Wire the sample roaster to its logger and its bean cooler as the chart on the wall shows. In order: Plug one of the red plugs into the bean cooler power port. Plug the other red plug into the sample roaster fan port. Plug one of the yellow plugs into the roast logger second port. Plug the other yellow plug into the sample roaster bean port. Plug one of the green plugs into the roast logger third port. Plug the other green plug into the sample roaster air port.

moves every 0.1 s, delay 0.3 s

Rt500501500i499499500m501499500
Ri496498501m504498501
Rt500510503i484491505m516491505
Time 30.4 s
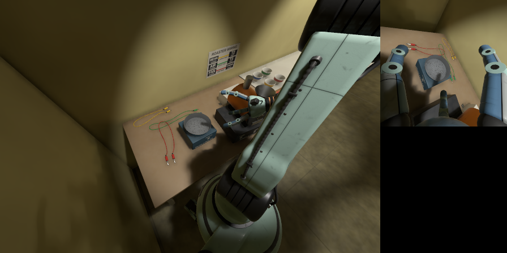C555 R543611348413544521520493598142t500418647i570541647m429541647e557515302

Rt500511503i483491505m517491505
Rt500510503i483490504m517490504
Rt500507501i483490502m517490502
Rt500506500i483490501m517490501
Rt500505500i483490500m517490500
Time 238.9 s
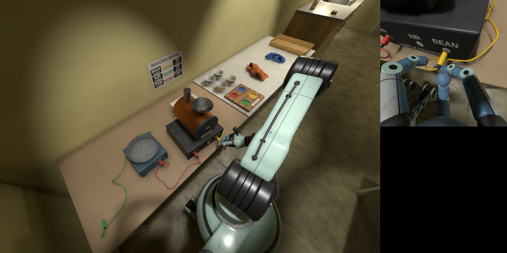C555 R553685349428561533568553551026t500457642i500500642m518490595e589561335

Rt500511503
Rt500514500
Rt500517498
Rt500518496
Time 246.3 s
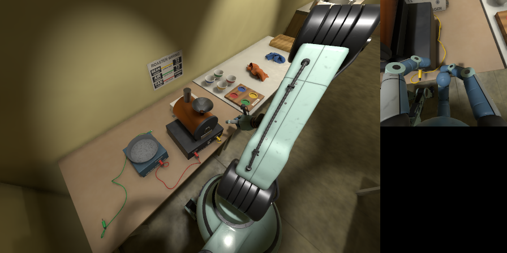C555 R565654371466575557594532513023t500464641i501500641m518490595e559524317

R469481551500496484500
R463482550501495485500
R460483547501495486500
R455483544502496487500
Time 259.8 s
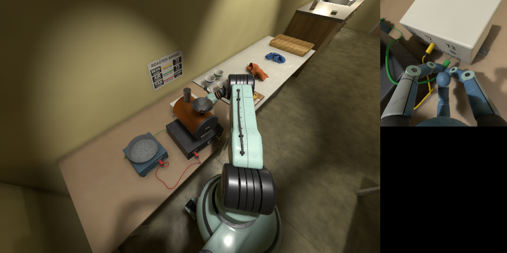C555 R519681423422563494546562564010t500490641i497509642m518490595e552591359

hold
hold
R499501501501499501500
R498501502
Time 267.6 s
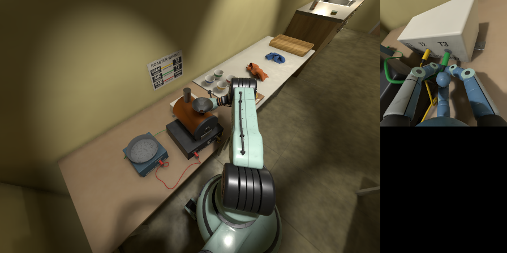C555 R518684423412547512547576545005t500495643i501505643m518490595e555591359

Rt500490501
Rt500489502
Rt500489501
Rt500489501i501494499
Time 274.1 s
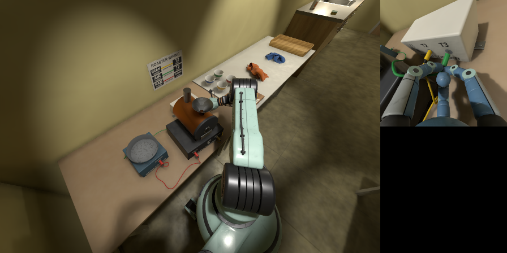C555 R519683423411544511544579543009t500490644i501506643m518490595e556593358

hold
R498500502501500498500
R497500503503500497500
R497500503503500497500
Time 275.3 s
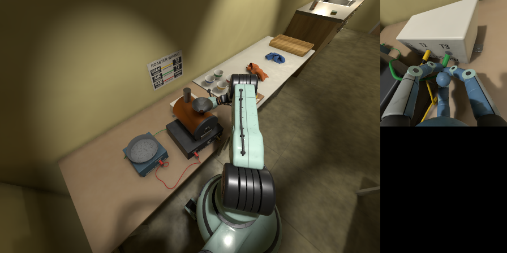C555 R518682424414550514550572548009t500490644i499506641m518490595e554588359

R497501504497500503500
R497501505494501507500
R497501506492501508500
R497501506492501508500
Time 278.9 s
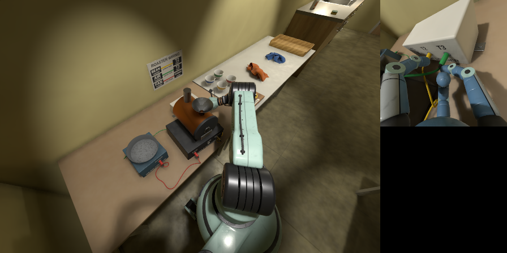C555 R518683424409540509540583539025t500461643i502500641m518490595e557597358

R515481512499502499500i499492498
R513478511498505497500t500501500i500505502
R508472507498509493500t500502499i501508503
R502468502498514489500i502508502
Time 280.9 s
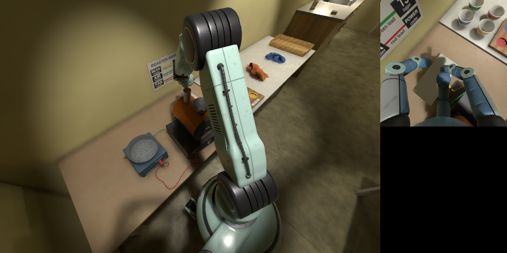C555 R490637426520573565576531442022t500464641i501500641m518490595e508534326

R456516464496504495500
R458517462496505495500
R457516461496505495500
R457515462496505495500
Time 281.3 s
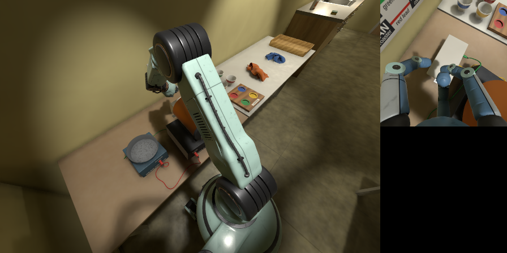C555 R470644410532574559571522434022t500464641i501500641m518490595e493540323

R457515462496502496500
R458514462496498497500
R457513461496497497500
R458512462496497498500
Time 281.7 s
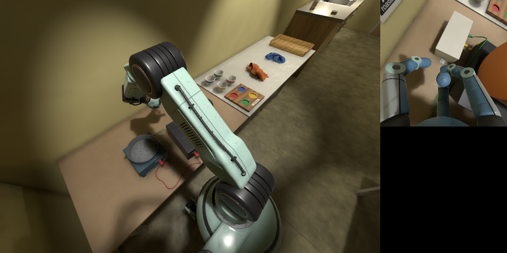C555 R454650395539575553569514429022t500464641i501500641m518490595e480548318

R457512463496497499500
R456511462496497499500
R456511463497498499500
R456511462497498499500
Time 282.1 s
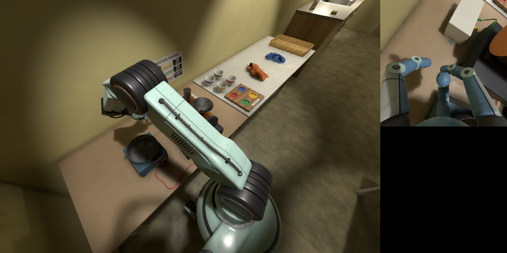C555 R434655377539577551573508432022t500464641i501500641m518490595e469555311

R458512460497497500500
R461513460497496501500
R462515457497496501500
R464515456496497501500
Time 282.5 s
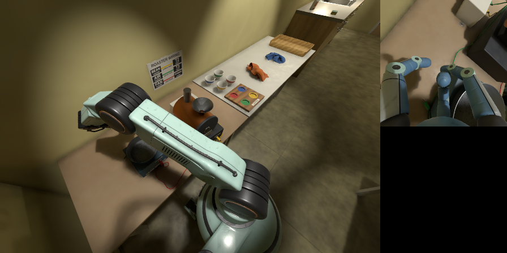C555 R415660360539578549575504434022t500464641i501500641m518490595e460565303

R466516456496498501500
R468516456495498501500
R471515460496498502500
R475513467497498502500
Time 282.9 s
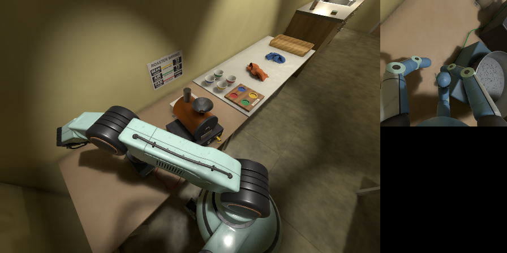C555 R399667341536581546578501438022t500464641i501500641m518490595e452577293

R483509476498499502500
R489506484498499502500
R494503492499499501500
hold
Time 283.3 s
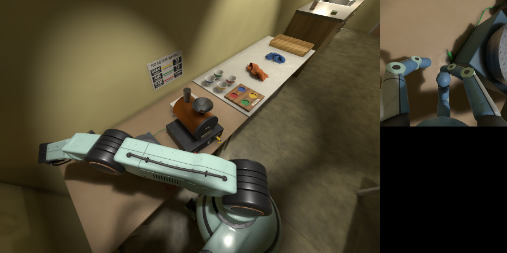C555 R388672326533584543580500440022t500464641i501500641m518490595e448588285

hold
hold
hold
hold
R508506498502502499500
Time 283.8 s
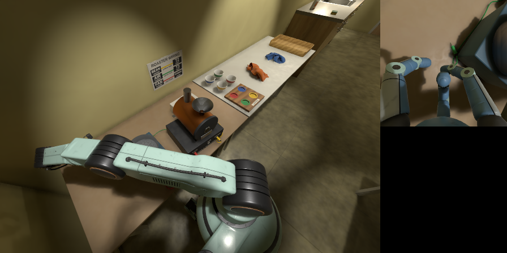C555 R386673324532585543580500440022t500464641i501500641m518490595e447590284

R517512495504505497500
R523516493506507495500
R526518492506509494500
R524518494505507495500
R521516497503504497500
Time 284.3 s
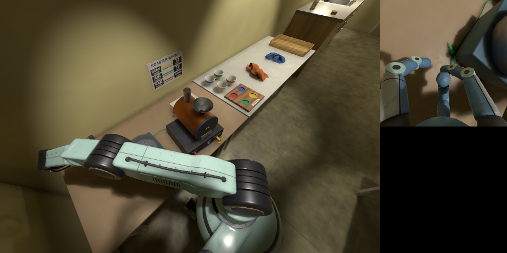C555 R391676322536582544577500436022t500464641i501500641m518490595e447590283

R517514500
R512512501
R506507501
R502502500
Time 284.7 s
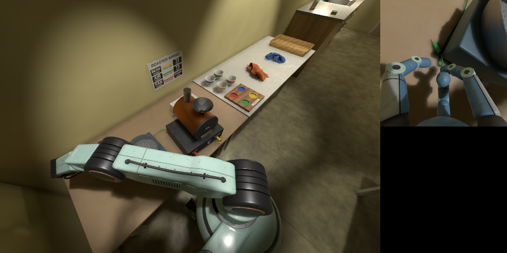C555 R402684321545577546571500430022t500464641i501500641m518490595e447590283

hold
hold
R500506501t500501499
R501511502
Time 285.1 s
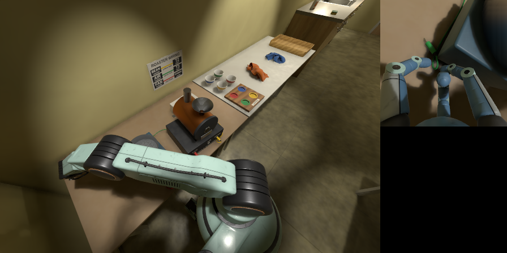C555 R404686321545577546571500430022t500464641i501500641m518490595e447589283

R500512503
R499509503
R499505502
hold
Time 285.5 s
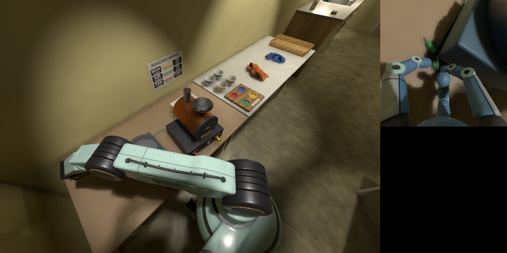C555 R404689321545577546571500430021t500465640i501500641m518490595e447593284

hold
Rt500499500
Rt500512499
Rt500505505
Rt500505505
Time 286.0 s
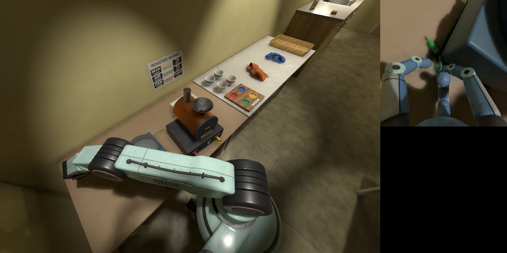C555 R404691322545577546571500430022t500465640i501500641m518490595e447594284

Rt500507503
Rt500509501
Rt500511499
Rt500514496
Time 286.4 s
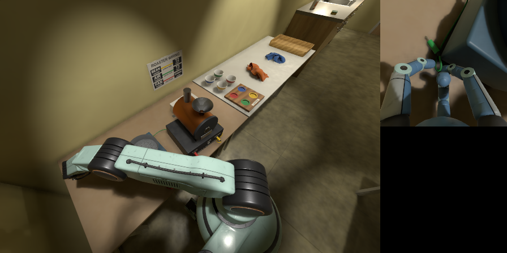C555 R403691322545577546571500430016t500473644i501500641m518490595e447594284

Rt500515494
Rt500515493
Rt500514495
hold
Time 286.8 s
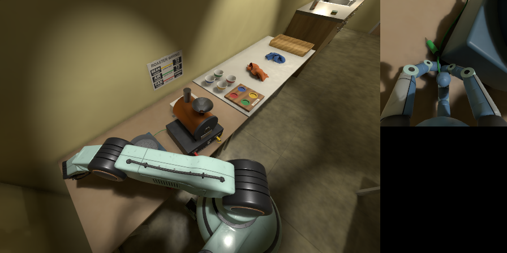C555 R404691322545577546571500430007t500488642i501501641m518490595e447594284

Rt500509497
Rt500507498
hold
R496500496t500506497
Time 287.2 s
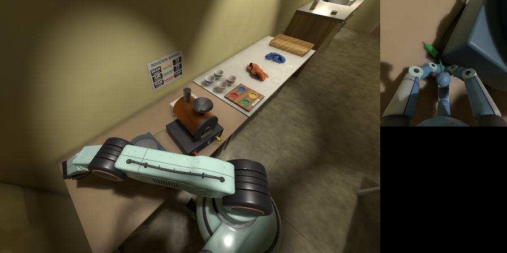C555 R404691322545577546571500430005t500494642i500506642m518490595e447594284

R491499492
R489499488
R488499486
R489500485
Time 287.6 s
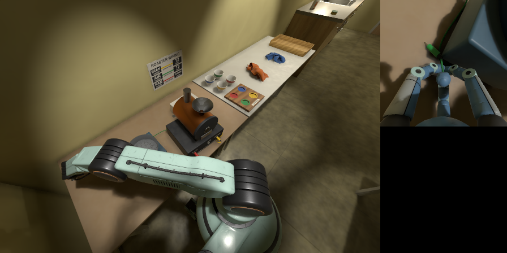C555 R402691320545577546571500430005t500495642i501506642m518490595e446596283

R491500484t500506497
R491500482500500500500t500507496
R491501480t500509495
R495500489t500506496
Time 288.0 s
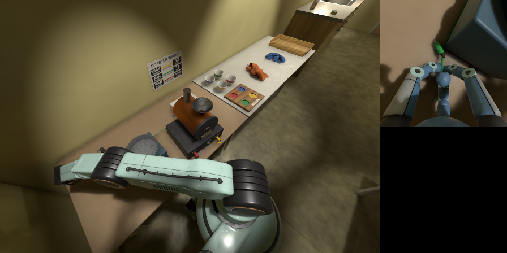C555 R398691315545576546571500430006t500491645i502503643m518490595e445602279

hold
Rt500505497
hold
Rt500499499
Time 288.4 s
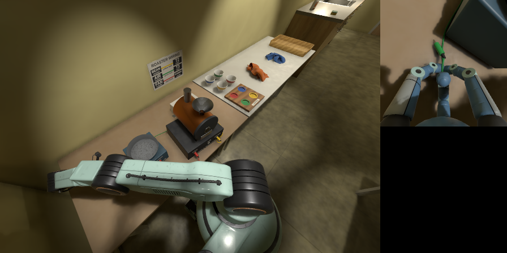C555 R395691310545577546571500430005t500493644i502504642m518490595e445605276

Rt500492501
Rt500492501
Rt500492501
Rt500492501
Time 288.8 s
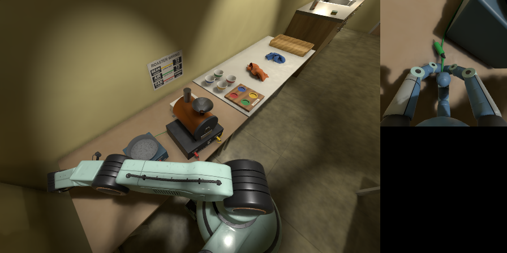C555 R395691310545577546571500430006t500490644i502503642m518490595e445605276

Rt500492500
Rt500492500
R500501500t500492500
Rt500492500
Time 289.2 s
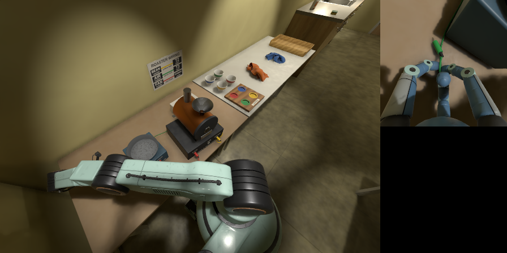C555 R395690310545577546571500430012t500481645i501501641m518490595e445605276

Rt500492500
Rt500492499
Rt500493499
Rt500493499
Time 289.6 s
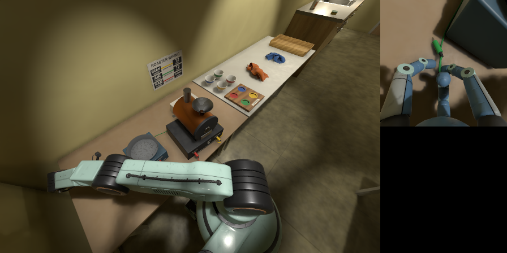C555 R395691310545577546571500430017t500472644i501501641m518490595e445605276

Rt500493499
R500498500t500493499
R501489500t500494498
R502483500500499500500t500497499
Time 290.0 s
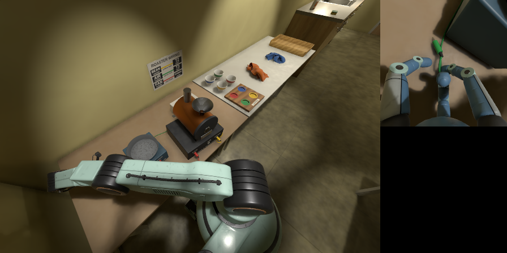C555 R395691310545577546571500430023t500463643i501501641m518490595e445605276

R503486503499493500500
R504491506499486501500t500501500
R505495508498479501500
R505497509497474501500
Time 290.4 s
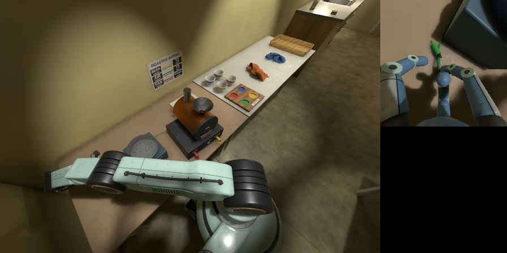C555 R396686311543577548575500433027t500458641i501501641m518490595e445596276

R505499509497472501500
R505499510497472501500
R505498509498476501500
R505498508498481501500
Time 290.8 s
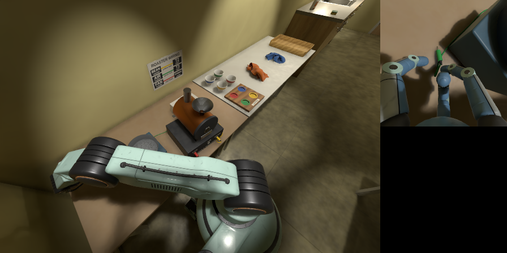C555 R398684315522579557593499464026t500459642i501501641m518490595e448577277

R504499507498486501500
R503500506499490500500
hold
R500500501500499500500
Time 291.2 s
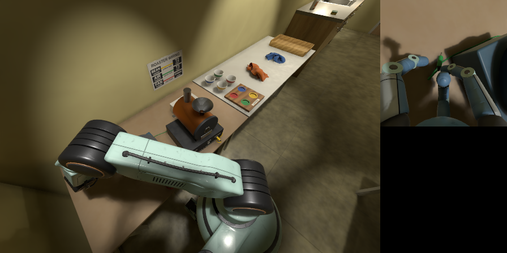C555 R399684319503581559600500495026t500459642i501501641m518490595e452566280

R500500500
hold
R500501500499500500500
R501503501497499498500
R502504502494498497500
